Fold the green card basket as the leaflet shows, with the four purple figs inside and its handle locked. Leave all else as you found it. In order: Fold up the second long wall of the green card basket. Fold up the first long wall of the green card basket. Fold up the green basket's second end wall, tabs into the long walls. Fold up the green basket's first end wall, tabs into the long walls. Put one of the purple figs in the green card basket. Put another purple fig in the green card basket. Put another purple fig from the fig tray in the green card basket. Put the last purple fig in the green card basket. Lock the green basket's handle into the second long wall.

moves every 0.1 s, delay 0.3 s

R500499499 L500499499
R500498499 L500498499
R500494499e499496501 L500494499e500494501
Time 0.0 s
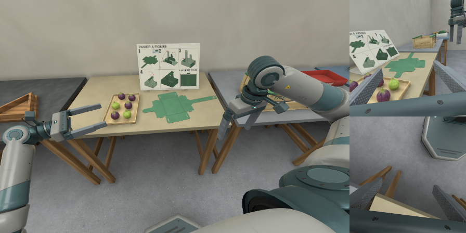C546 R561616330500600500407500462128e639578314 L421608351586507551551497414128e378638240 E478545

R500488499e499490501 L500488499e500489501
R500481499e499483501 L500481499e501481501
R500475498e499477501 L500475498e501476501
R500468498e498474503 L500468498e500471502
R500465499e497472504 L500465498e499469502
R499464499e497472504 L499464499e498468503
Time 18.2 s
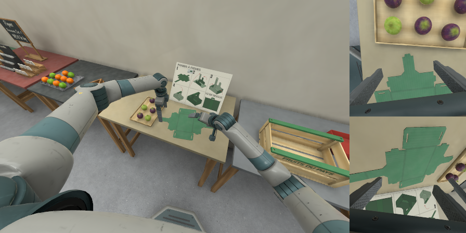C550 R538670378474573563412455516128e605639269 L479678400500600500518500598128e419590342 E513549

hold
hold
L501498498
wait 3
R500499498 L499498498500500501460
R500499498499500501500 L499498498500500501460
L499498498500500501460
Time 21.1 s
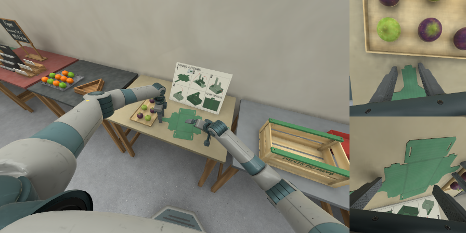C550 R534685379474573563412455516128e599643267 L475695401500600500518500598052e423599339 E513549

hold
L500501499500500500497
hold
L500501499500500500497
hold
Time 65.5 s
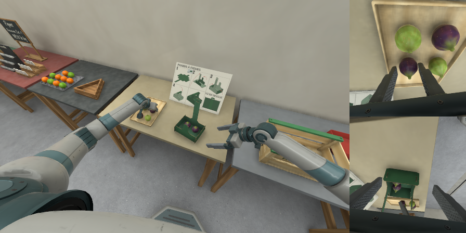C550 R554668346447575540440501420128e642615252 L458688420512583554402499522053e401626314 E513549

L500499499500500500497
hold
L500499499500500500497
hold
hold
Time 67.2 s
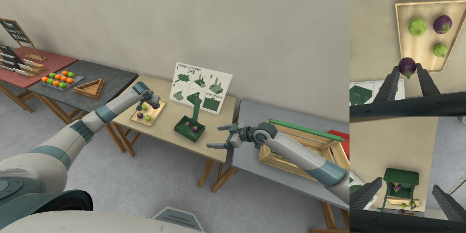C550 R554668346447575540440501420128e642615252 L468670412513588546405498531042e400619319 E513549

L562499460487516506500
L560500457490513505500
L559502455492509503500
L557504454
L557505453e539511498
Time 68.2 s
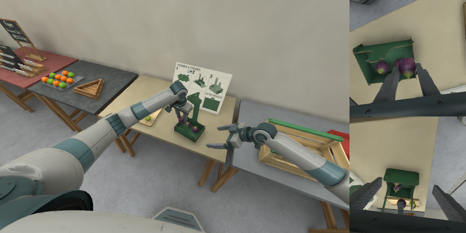C550 R554668346447575540440501420128e642615252 L516671379512598517419500559042e435621328 E513549

hold
hold
hold
hold
hold
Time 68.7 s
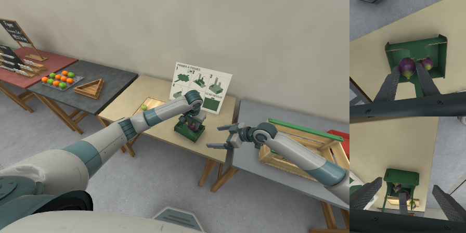C550 R554668346447575540440501420128e642615252 L529673368512598517420499559042e443624327 E513549

hold
L499499499
L498499499
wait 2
L497512498
L496525497
L495535497
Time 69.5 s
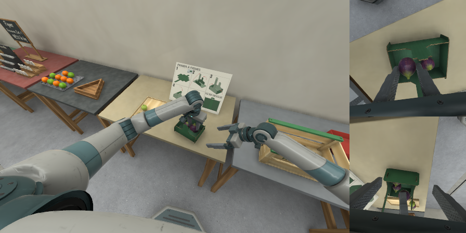C550 R554668346447575540440501420128e642615252 L529673368512598516420500560042e443624326 E513549

L496537497
L497534498
L498529498
L499519499
hold
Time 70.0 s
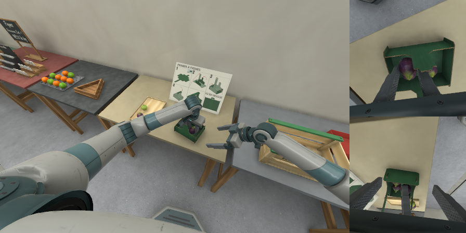C550 R554668346447575540440501420128e642615252 L528683367512598516420500559042e442629323 E513549

hold
hold
hold
L499502500500500500510
hold
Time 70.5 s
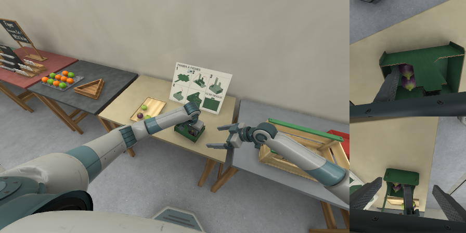C550 R554668346447575540440501420128e642615252 L528689367512598517420500560043e443630322 E513549

hold
hold
L498491498
L496480496
L496464495
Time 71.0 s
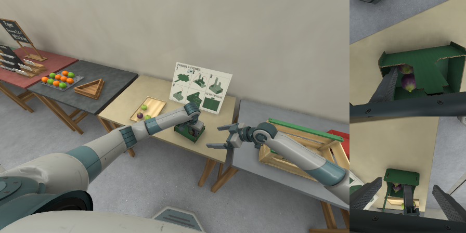C550 R554668346447575540440501420128e642615252 L528690367512598516420500560053e442631321 E513549

L497449496
L490445504e493479517
L477452518500500500500e484476518
L462467532e474477517
L451482543
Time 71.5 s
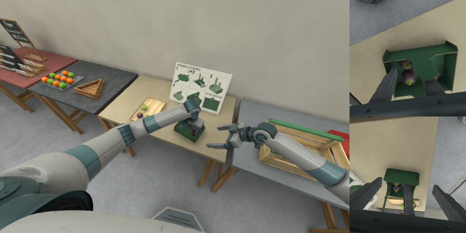C550 R554668346447575540440501420128e642615252 L528679366512598517420500559053e441627324 E513549

L445492549
L442496551
L440498549502498499500
L435499543504496498500
L431501534506493497500
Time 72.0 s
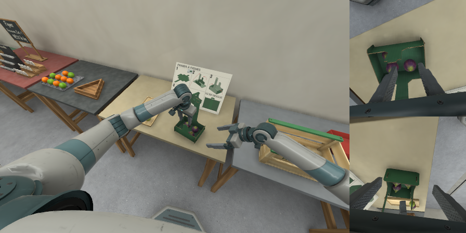C550 R554668346447575540440501420128e642615252 L513669380512598517420500559053e429619329 E513549

L426502525509490496500
L423503516511488496500
L422503511512487495500
L421503508513486495500e433502463
L421503507513485494500
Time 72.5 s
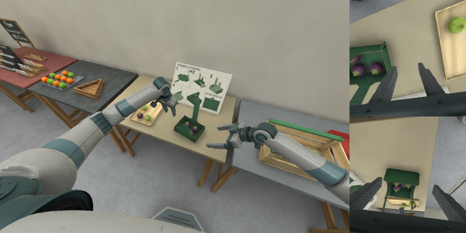C550 R554668346447575540440501420128e642615252 L487669395514596524415499553053e409618324 E513549

L421503507513485494500
L421503506513485494500
L426502506512486495500
L433501505511488496500
L449500504508491497500
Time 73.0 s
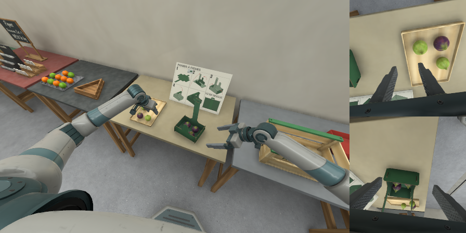C550 R554668346447575540440501420128e642615252 L457671398515589542407499535053e384618309 E513549

L469500502505494498500
hold
hold
hold
hold
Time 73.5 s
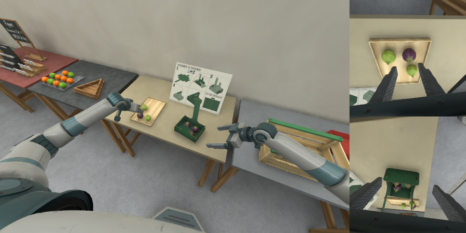C550 R554668346447575540440501420128e643615252 L435672401513583554403500522053e372616298 E513549

hold
hold
hold
L501499499
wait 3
L503510506500500500504
L505522513
L506531516
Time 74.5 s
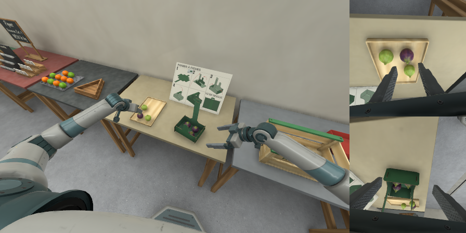C550 R554668346447575540440501420128e642615252 L435672400512583555402500521053e372617298 E513549

L505534514
L503532511
L502529507
L501520503
L501511501
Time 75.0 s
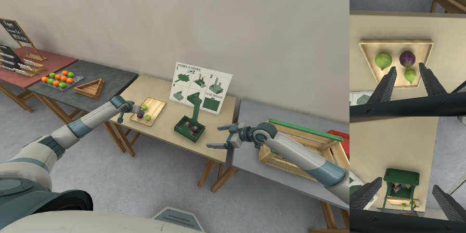C550 R554668346447575540440501420128e642615252 L436682405512583554402500522057e377620300 E513549

hold
hold
hold
hold
L500499499500500500497
